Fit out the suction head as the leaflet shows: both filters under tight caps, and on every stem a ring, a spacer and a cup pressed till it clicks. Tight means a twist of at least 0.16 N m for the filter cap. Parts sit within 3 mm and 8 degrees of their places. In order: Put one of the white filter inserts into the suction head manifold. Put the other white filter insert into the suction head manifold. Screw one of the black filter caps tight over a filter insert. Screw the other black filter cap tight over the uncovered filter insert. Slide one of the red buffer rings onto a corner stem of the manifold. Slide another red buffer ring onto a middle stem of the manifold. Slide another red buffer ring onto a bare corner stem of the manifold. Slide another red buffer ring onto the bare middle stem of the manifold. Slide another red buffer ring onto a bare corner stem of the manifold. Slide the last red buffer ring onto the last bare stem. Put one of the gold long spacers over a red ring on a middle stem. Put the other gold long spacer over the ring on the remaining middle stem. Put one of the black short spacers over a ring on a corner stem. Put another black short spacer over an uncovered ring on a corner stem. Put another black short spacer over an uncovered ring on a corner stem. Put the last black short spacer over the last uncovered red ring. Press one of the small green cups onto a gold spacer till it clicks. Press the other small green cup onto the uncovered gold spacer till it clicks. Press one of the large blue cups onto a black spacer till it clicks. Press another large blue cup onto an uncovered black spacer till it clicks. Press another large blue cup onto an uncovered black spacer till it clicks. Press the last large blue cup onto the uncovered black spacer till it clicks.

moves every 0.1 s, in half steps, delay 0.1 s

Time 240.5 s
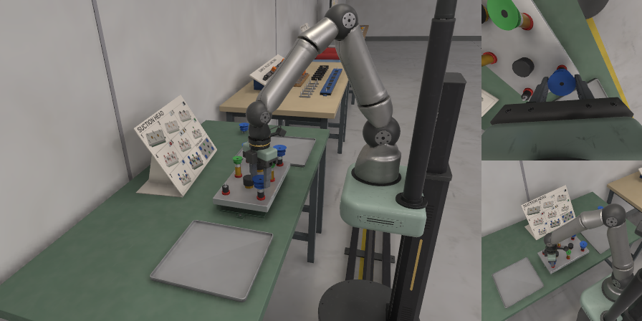C526 R511648508500600500564500423050e574531537

R499502502
R499498502
hold
hold
R499498502500500500514
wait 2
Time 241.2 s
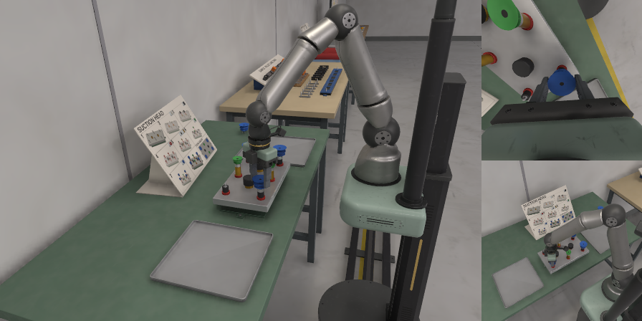C526 R511648508499600500564500423065e575531537

hold
R501492498
R501480498
R499458502
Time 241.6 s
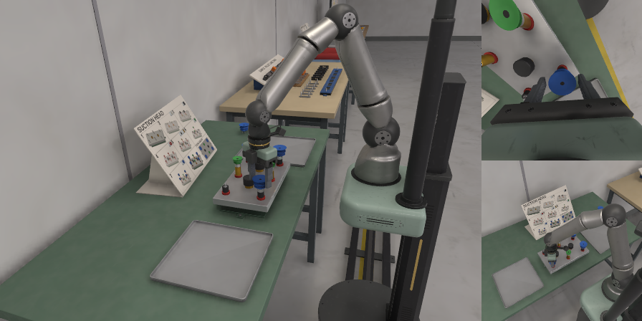C526 R511647508500600500564500423064e575531537

R497430508500502500500
R499414522500508503506
R500408540501518506500
R497424563500524507500
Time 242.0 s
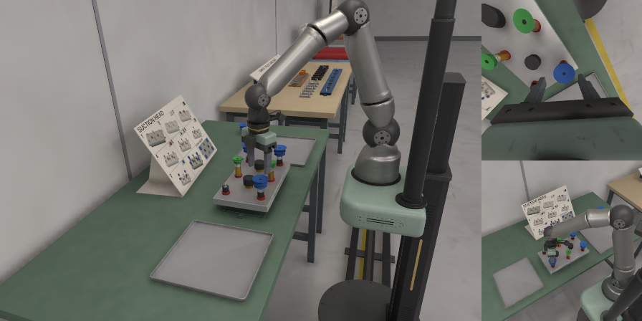C526 R511633510498600500562501422070e585528536

R493454588498528509500
R491486604500528507500
R493506608500526507500
R493518608500524507500
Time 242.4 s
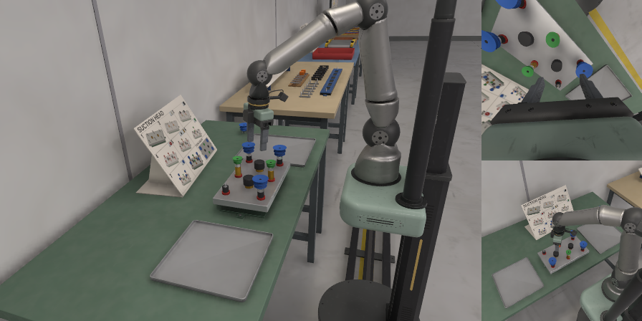C526 R509622528492600500545504411070e595525536

R495520609501522506500
R495522609501520506500
R495522609501520508500
R495522609501522508500
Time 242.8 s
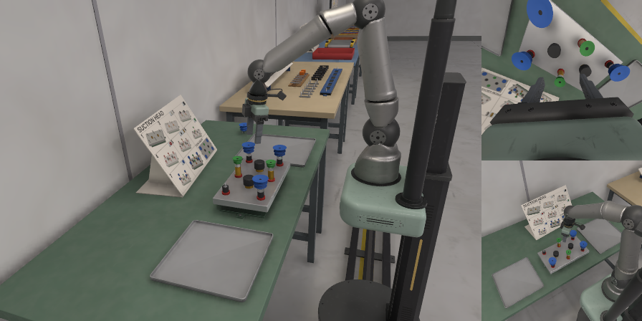C526 R508627555487599502527505404070e594526542

R493520608501522506500
R493520608501522506500
R495520609501520508500
R495520609501520508500
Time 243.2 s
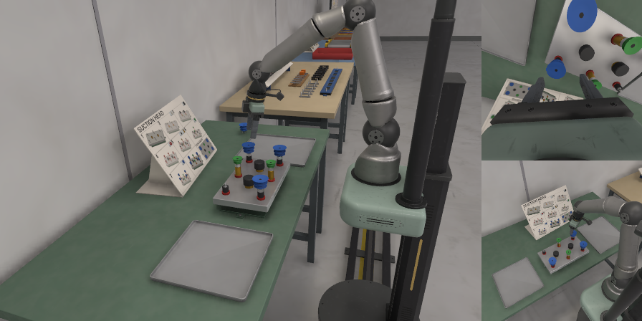C526 R506631576483599504512506401070e590527547

R495522609500522507500e478518551
R493522608500522507500e480520555
R495520609502522507500
R493520608502522507500
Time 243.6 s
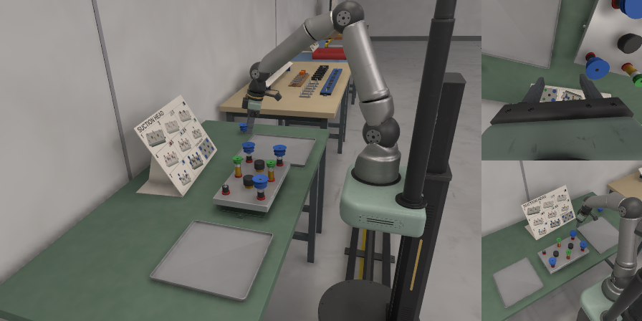C526 R505636600479597506496506400070e585531558

R493522608500520507500
R496522610500520507500
R495520609501522508500
R493520608501522508500
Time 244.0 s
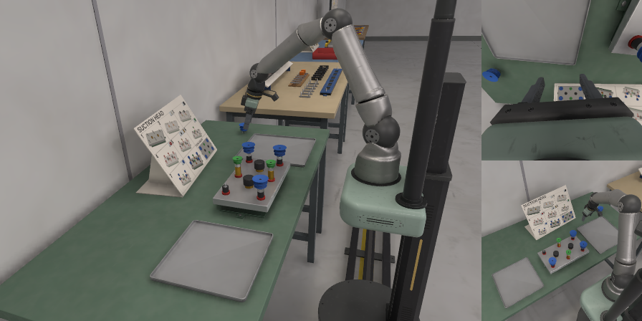C526 R503640624475596510480505402070e580537570

R495520609500522507500
R495520609500522507500
R495520609502522507500
R496522608502520507500
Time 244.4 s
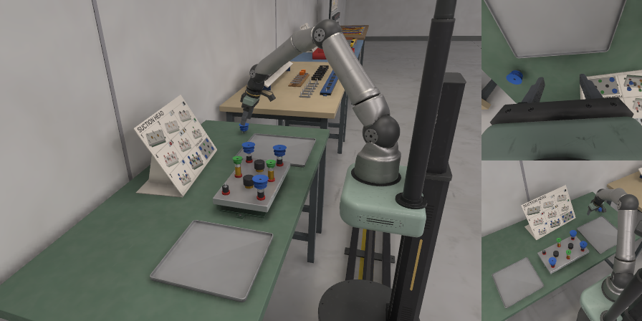C526 R502645652472595515461503408070e574550586

R495522609500520507500
R495522609500520507500
R493522608501516506500
R495524602502512504500
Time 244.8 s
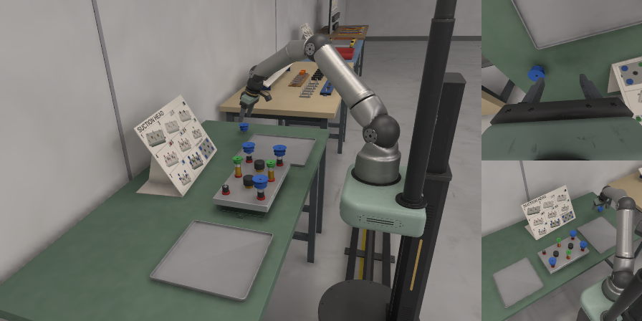C526 R501650673470594518449501414070e571561596

R495528595502510504500
R498528569
R498526532502502501500
R497520508
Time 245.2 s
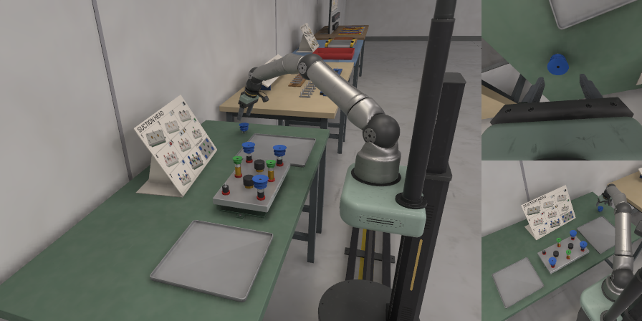C526 R500656693470593521443500418070e567581608

R497512500
hold
R500500500
hold
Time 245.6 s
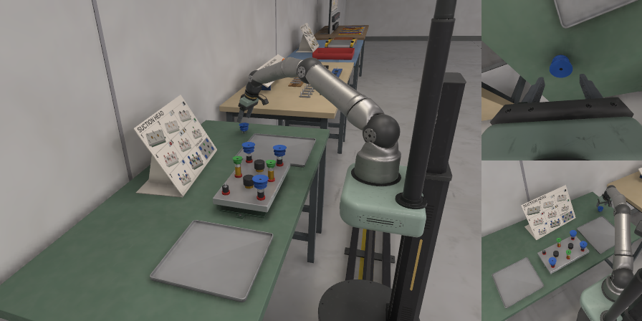C526 R500658693469593522443500418070e567582608

hold
R500508500
R500518500
R499530502
R499536502
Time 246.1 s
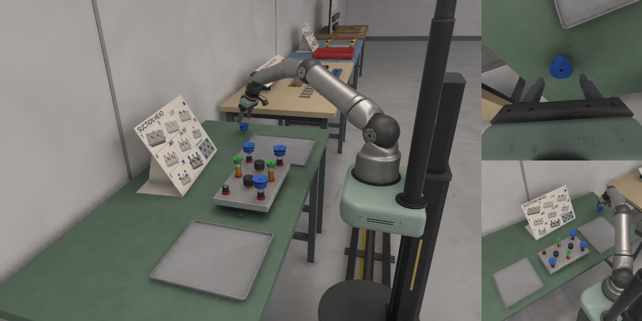C526 R500660694469593522443500418070e567583608

R500534500
R500526500
R500520500
R500514500
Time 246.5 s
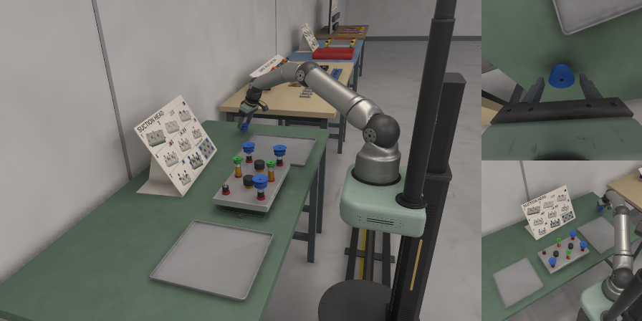C526 R500668694469593522443500418070e566587610

hold
hold
R500500500499502502460
R500500500499502502460
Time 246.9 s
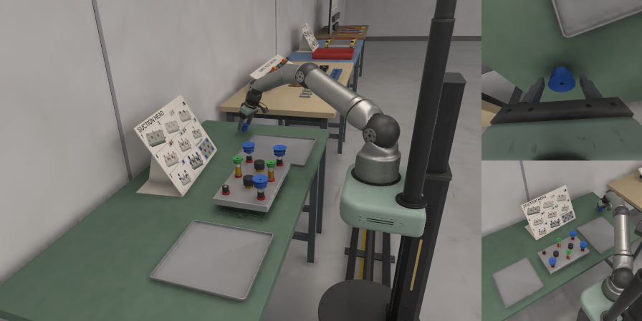C526 R500669694469593522443500418070e566587610

R500500500500500500460
R500500500501500498490
R500500500500500500490
R500500500500500500490
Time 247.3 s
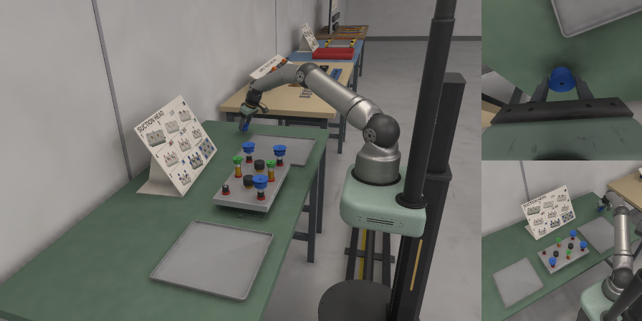C526 R500669694469593522442500418050e566587610

hold
hold
hold
hold
R500488497
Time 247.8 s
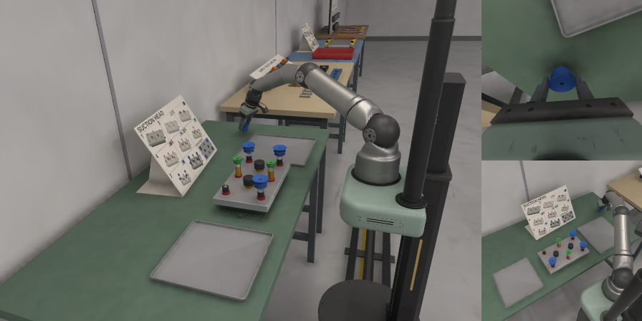C526 R500669694469593522442500418050e566587610

R500476490
R496466462
R492466431
R489466409
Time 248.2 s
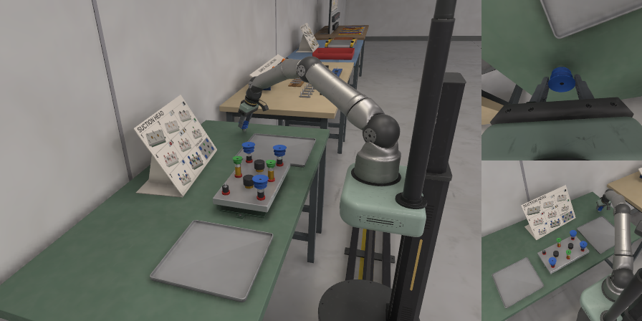C526 R499664688469593522442500418050e567581607

R490470401
R488474397
R489476396
R489476396
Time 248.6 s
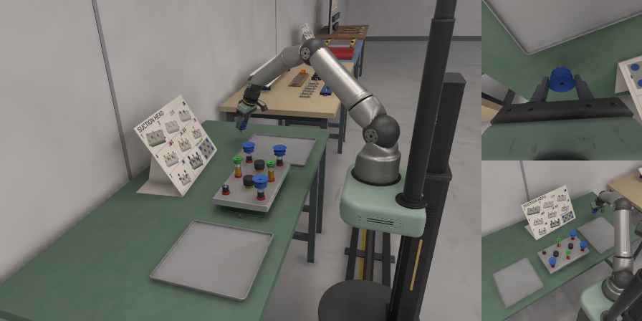C526 R497657666469593522442500418050e567562595

R489474396
R489474396
R487474395
R487476395
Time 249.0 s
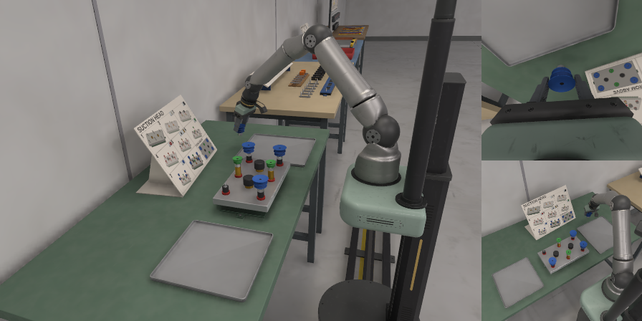C526 R494652643469593522442500418050e568549580

R489476396
R488474397
R489474396
R489476396
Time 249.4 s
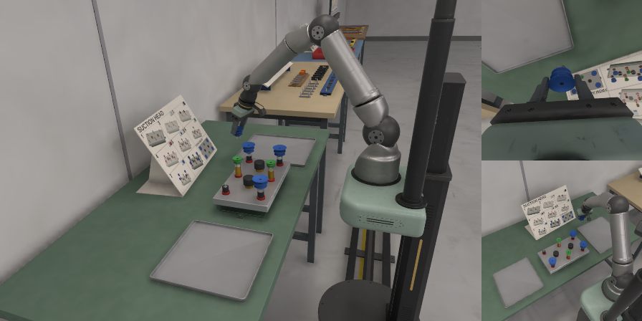C526 R492646620469593522442500418050e569540565

R489476396
R486476396
R486474396
R489474396
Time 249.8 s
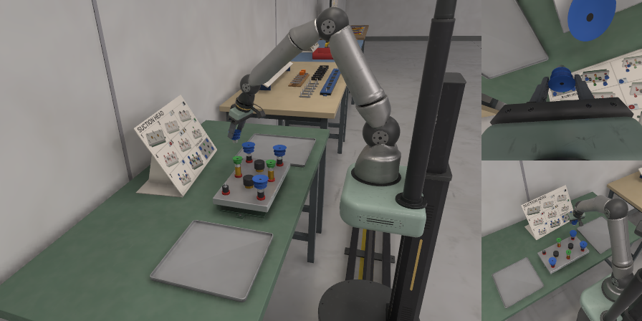C526 R489641597469593522442500418050e572534551

R489476396
R487476395
R489476396
R489474396
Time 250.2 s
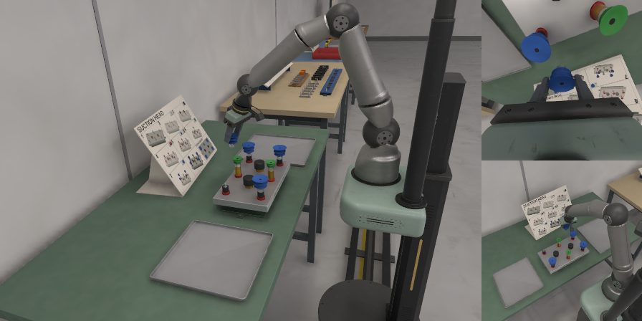C526 R487635573469593522442500418050e576531539

R488474397
R486474396
R487476395
R487476395
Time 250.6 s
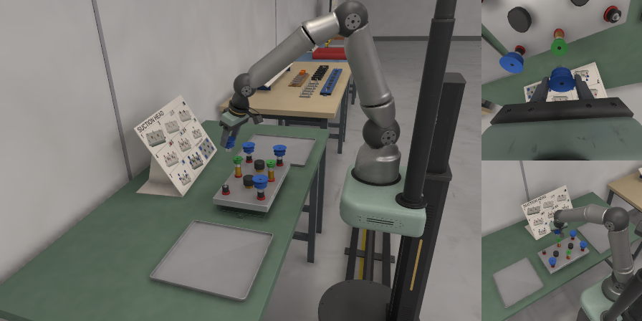C526 R484629550469593522442500418050e580529531

R489480396
R488494397
R488514400
R492542426
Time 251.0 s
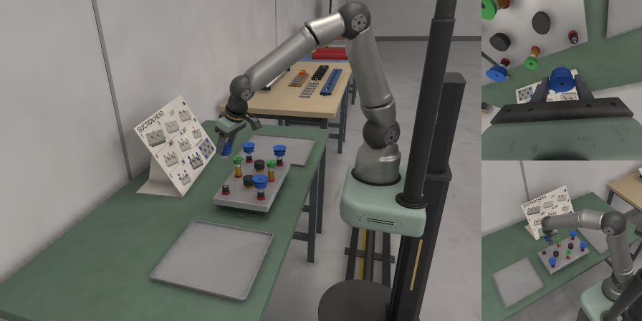C526 R482627527469593522442500418050e580529525

R494562455
R497554480
R499534494
R502516501
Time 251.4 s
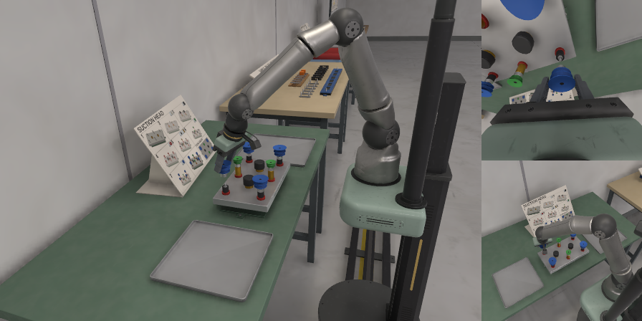C526 R481638518470593522442500418050e574533519

R500508503
hold
R500500500
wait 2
R500508500
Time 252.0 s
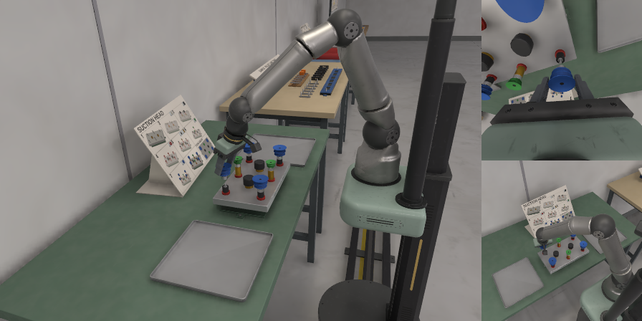C526 R481639519469593522442500418050e572533519

R500516500
R500522500
R500524500
R500522500
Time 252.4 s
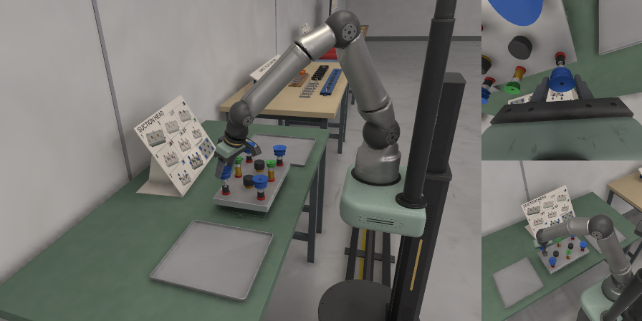C526 R481643519469593522442500418050e571534518

R500518500
R500516500
R500514500
R498508499
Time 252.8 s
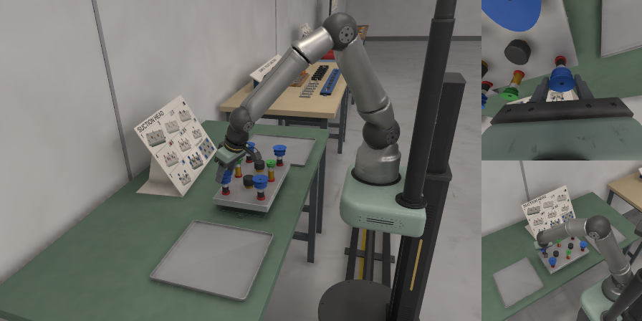C526 R481647519469593522442500418050e569536517

hold
R498502499
R498498499
R498496499
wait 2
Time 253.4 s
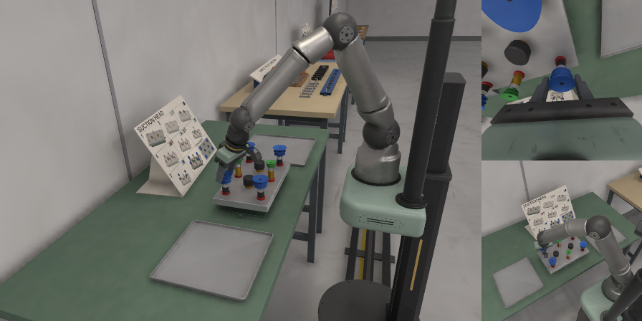C526 R481647519469593521442500418050e569536517

R500500500500500500500
hold
hold
hold
R500500500500500500514
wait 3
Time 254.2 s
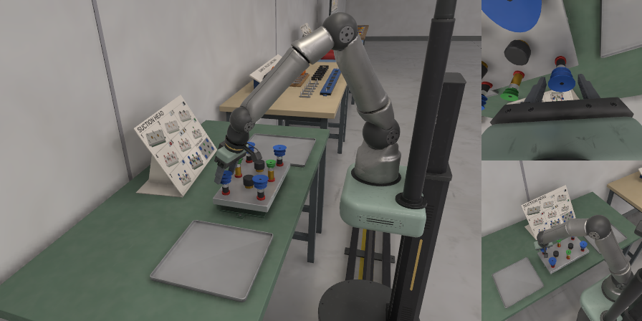C526 R481647519469593521442500418064e569535517

R500496500500500500516
R498482499
R498462499
R502436501
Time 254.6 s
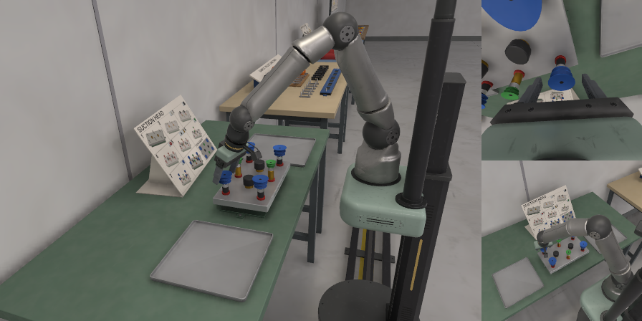C526 R481644519469593521442500418080e571534518

R518424503
R551430506
R577446508
R584464512501500498500
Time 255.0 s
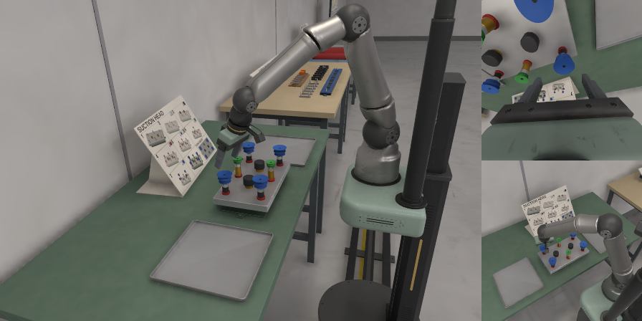C526 R486631519469593521442499418080e581530522

R574480509
R552490504
R530494503
R512498501
